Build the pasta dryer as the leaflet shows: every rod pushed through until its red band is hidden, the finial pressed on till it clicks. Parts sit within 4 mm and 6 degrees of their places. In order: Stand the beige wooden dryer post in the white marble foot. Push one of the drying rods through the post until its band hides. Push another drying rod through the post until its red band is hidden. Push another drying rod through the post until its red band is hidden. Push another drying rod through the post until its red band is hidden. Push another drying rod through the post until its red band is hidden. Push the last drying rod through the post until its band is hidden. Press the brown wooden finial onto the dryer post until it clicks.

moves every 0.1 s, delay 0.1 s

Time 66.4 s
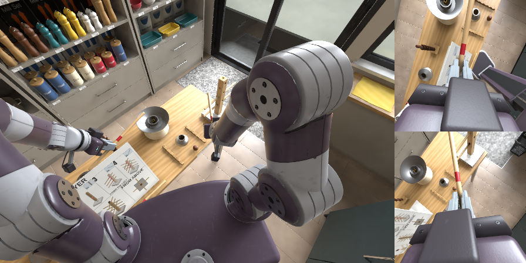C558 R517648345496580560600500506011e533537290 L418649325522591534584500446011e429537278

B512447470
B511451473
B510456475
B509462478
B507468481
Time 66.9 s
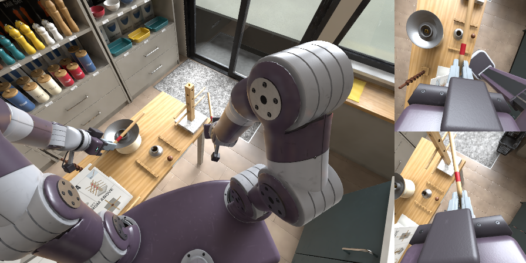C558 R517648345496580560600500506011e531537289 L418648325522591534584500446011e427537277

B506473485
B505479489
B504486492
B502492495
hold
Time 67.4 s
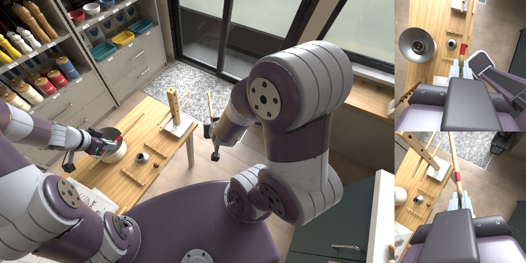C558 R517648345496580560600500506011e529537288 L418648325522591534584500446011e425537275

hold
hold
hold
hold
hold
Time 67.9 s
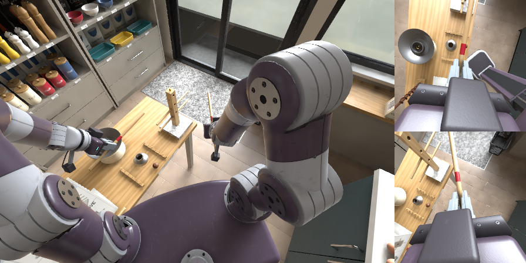C558 R517648345496580560600500506011e530537289 L419649326522591534584500446011e426537276

L506508512
L510518525
L513525536499501501500
L514528541499501501500
L516530543
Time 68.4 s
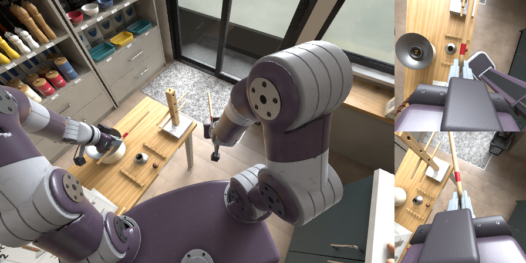C558 R517648345496580560600500506011e530537289 L422655335522592533584500446011e425542286

L516529542500500501500
L517526540500500501500
L517522538500500501500
L516515531
L513509523
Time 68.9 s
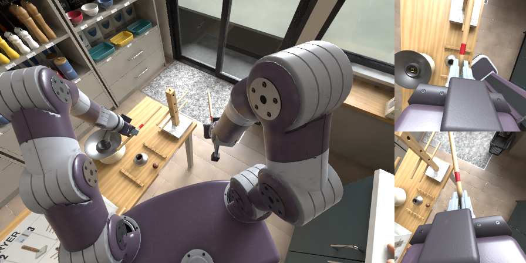C558 R517648345496580560600500506011e530537289 L431671358520593530583500445011e429560307

L508503513
hold
hold
L500499499
hold
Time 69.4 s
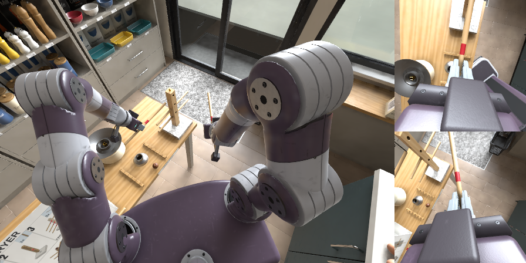C558 R517648345496580560600500506011e530537289 L434673363520593531584500445011e430561309

hold
L505501502
L510502505
L510501507
L508499507
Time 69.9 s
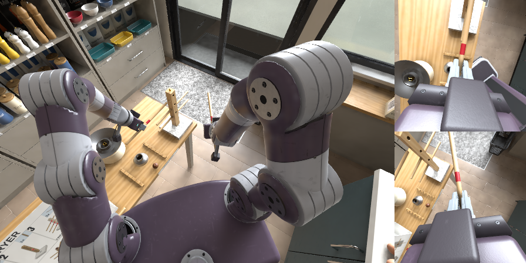C558 R517648345496580560600500506011e530537289 L436674364520593531584500445011e432562310

L506499507
L505499507
L506499508
L506499508
L504499505
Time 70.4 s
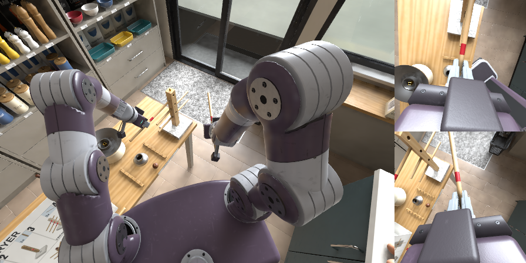C558 R517648345496580560600500506011e530537289 L439674369520593531584500445011e434564312

hold
hold
hold
hold
L506498506500501500509
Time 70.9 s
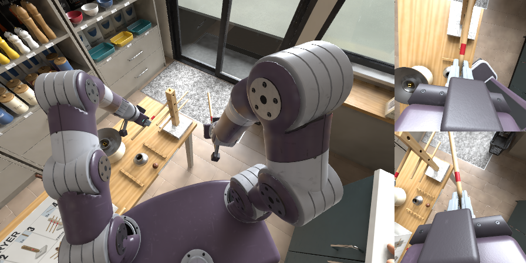C558 R517648345496580560600500506011e530537289 L440674370520593531584500445011e435565313

L512498514
L516498522
L519498527501500500509
L521498529
L522498530
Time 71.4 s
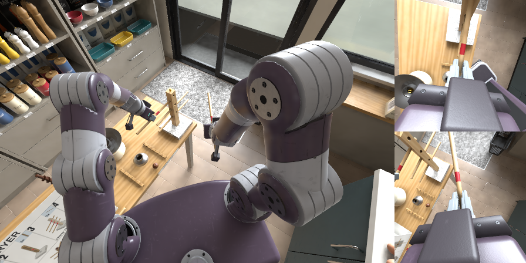C558 R517648345496580560600500506011e530537288 L447674380520593530583500444011e440570317

L521498530501500499509
L521499530
L520499529
L518499527
L514499520
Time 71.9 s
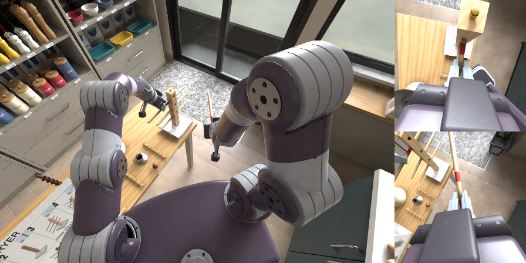C558 R517648345496580560600500506011e530537288 L457674395520593530583500445012e445580321

L510499513
L505498506
hold
hold
L500499499
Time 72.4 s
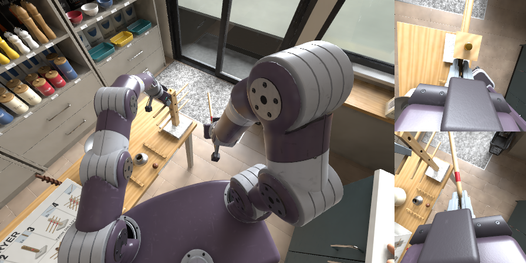C558 R517648345496580560600500506011e530537288 L461674402521593531583500445012e448586324

hold
hold
hold
L500499499500500500515
hold
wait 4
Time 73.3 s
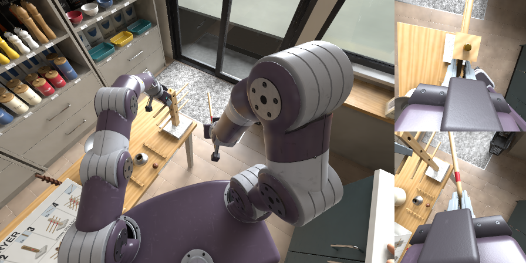C558 R517648345496580560600500506011e530537288 L461674402521593531583500445027e448586324

R500504502500498500500 L496493494
R501512507500493500500 L491481486
R502520511500489500500e499515529 L485473476500498500500
R502526514500486500500e500518542 L480473466501495500500
R501530516500484500500 L476478460503493499500
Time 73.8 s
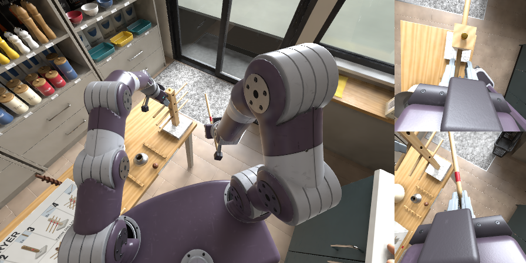C558 R518654349490580558598500518011e529543300 L457666395520592533584500446027e445571318

R502531516500483500500 L474484457504491498500
R502531515500483500500 L473487455504489498500
R503531515500484500500 L473488453504489499500
R503530515500484500500 L473489453503489499500
R503530515500483500500 L472490452503489499500
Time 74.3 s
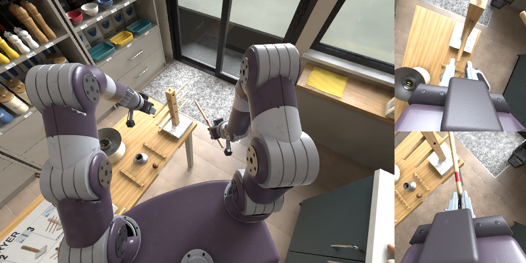C558 R519671359473581552589500547011e536558321 L443658372516588544593502463027e439552302

R503531516500483500500 L472490452504489499500
R503531516500484500500 L472490452504489499500e490483466
R503530516500484500500 L473490452504489499500
R503530516500484500500 L473490453504489499500
R502530517500485499500 L473490453504489499500
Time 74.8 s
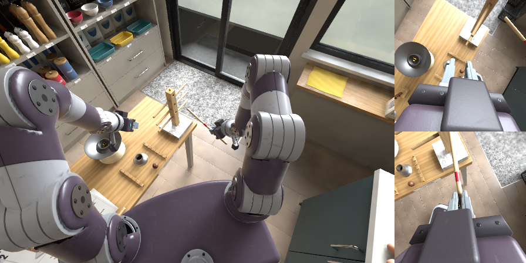C558 R520686367460581542572500569011e543571334 L430653351509585553598502480027e434544287

R497528518500486499500 L473489454504489499500
R492523517501489499500 L475490459503490499500
R487515514501494500500 L480493468502492499500
R488507509 L487496479501495499500
R493501505 L494498490
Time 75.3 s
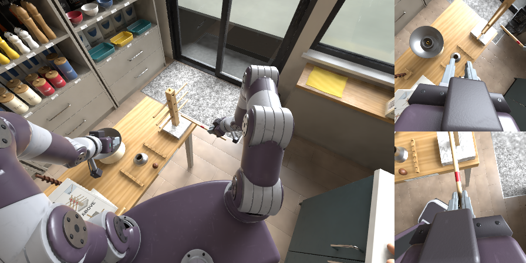C558 R517700376452582532555500583011e544586344 L418648330501580560600500498027e432540269

L498499497500499500500
R500499500500500500500
hold
hold
hold
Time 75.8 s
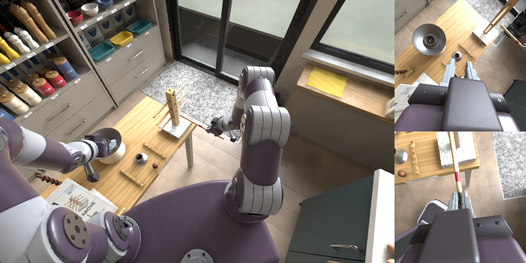C558 R515700378452582532555500583011e542586344 L416648327500580560600499501027e432539268

hold
hold
R499499498
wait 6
R501497501501499501500
R502496503502498503500
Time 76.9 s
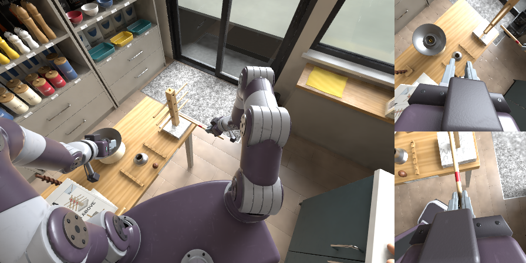C558 R515700378452582532555500583011e542586344 L416648327500580560600500501027e432539268

hold
R501498501501499501500
hold
hold
hold
R496500502
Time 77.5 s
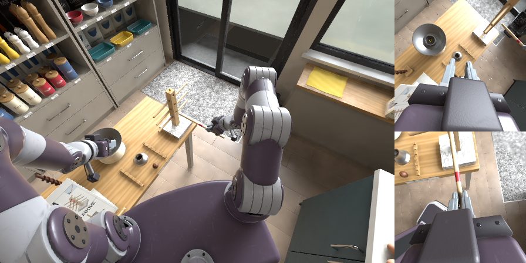C558 R516699379449580532553500585011e544587345 L416648327500580560600500501027e432539268

R492501505
R491500506
R491499505
R492499504
R493499504 L500499498
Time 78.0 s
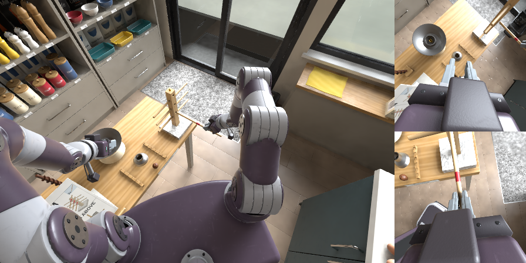C558 R511700382449580532553500585011e540588346 L416648327500580560600500501027e432539268

R492499505
R492499505
R494499503
hold
hold
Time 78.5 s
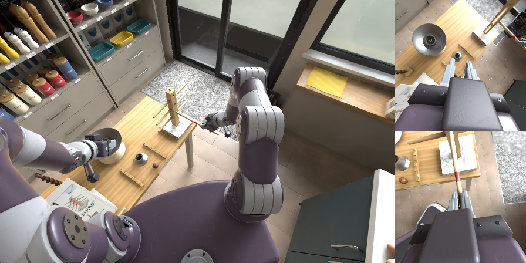C558 R508700384449580532553500585011e538588346 L416648327500580560600500501027e432539267

hold
hold
R493498502500500501509
R485498506
R477496512500500500509
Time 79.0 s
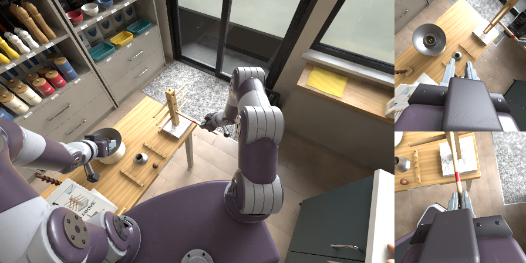C558 R506700385449580532554500584011e537588346 L416647327500580560600500501027e432539268

R471494517
R469495519500500500509
R469497520
R469498519
R469499519
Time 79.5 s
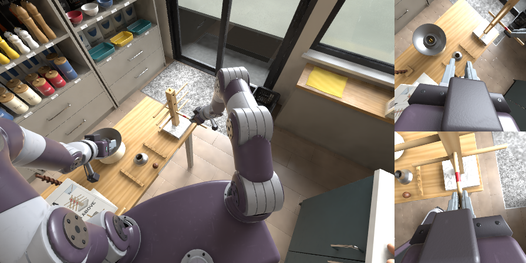C558 R489698396449580532554500584012e524591348 L416648327500580560600500501027e433539267

R470499519
R473499517
R480499513
R487499509
R494499504
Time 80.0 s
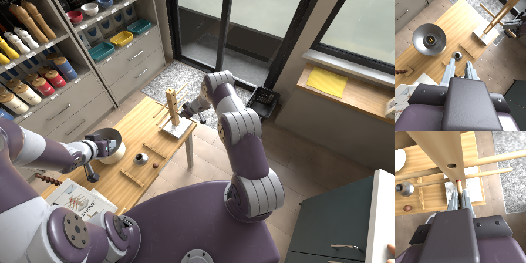C558 R477698404449580532554500584012e517595349 L416648327500580560600499501027e433539267

hold
R500499499
hold
R500499499500499499500
hold
R501499499500500500500
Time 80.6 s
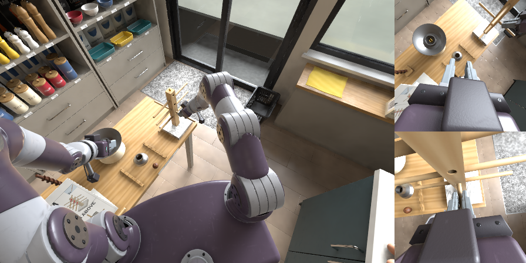C558 R476698405449580532553500585012e516596349 L416648327500580560600499501027e433539267

R501499499
R501499499500500500515
hold
hold
R500499499
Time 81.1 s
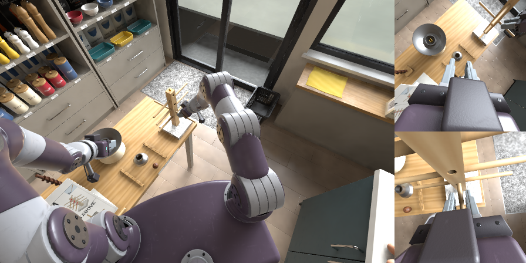C558 R476698405449580532553500585027e516596349 L416648327500580560600499501027e433539267

R501497498
R509486493 L501499499500502500500
R517475487500502500500 L501499499500504500500
R523467479500507500500 L502499498500505500500
R525466472500512500500 L502500498501506500500
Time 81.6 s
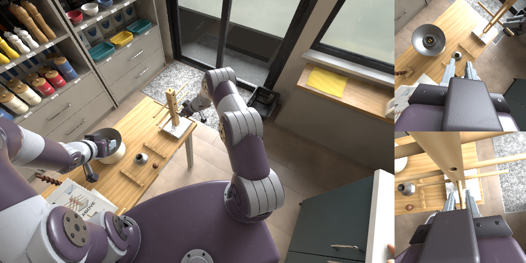C558 R479693402450580533554500584027e518589347 L417648327502580560600499498027e432539268

R523469469500515500500 L501499498501507501500
R520474469500517500500 L501499499500507501500
R519476469500519500500 L501499499500508500500
R520477469500519500500 L501500499500508500500
R520476469499519499500 L502500499500508500500
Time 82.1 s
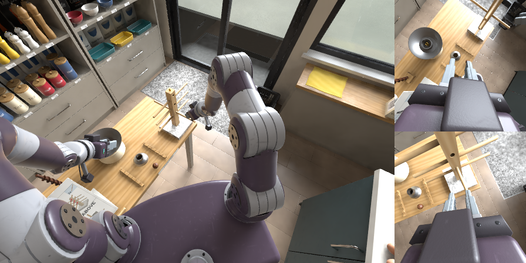C558 R491678387460579546575500566027e521569334 L417647327509580559599500485027e429539269

R520476468499519499500 L502499499501508500500
R521476468500519500500 L502499499501508500500
R521476468500518500500 L502499498500507500500
R521477468499518499500 L502499498500507500500
R521477468499519499500 L502499499500508500500
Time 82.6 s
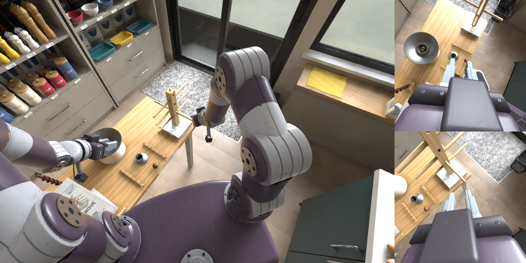C558 R503664369479579557594500534027e523553313 L418648327518580557595500470027e426539271

R521476468500519500500 L502500499500508500500
R521476467500519500500 L501500498500507500500
R522477467500519499500 L501499499501506500500
R521478468499519499500 L501499499501505500500
R518482473499516499500 L502499499500504500500
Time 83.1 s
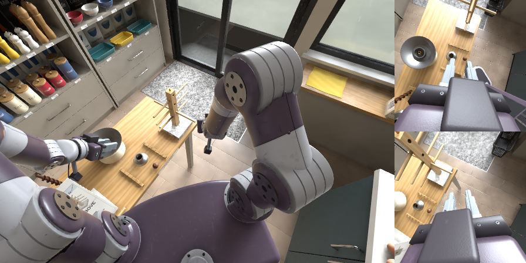C558 R513652352500579561600500500027e525540295 L419648327526580555590500457027e423540273

R513487480500512499500
R508493489 L501499500500501501500
R503498496499502500500
hold
hold
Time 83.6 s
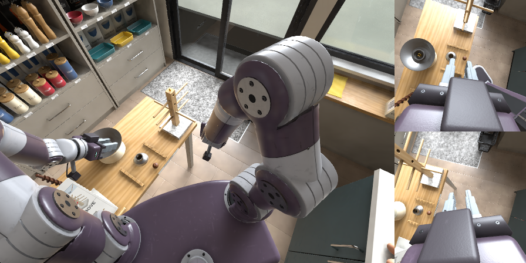C558 R518648345508580560599500486027e526537291 L419648327527580554589501454027e423540273

hold
R501499499
hold
R502499500
hold
hold
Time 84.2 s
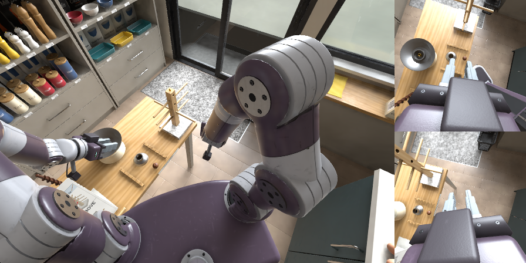C558 R518648345508580559599500486027e526537291 L419648327527580554589501454027e423540273

hold
R500499499 B500501502
B499506508
B498513518
B497519528
B495525537
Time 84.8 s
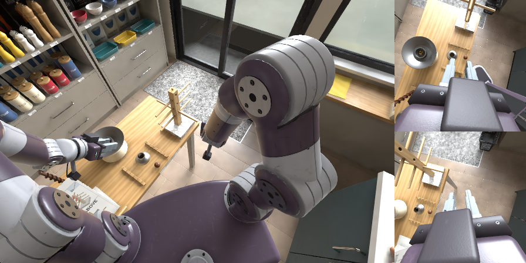C558 R517648345508580559599500486027e523537290 L418647327527580554589501454027e420540271

B494532546
B493537554
B492542561
B490546567
B489550573
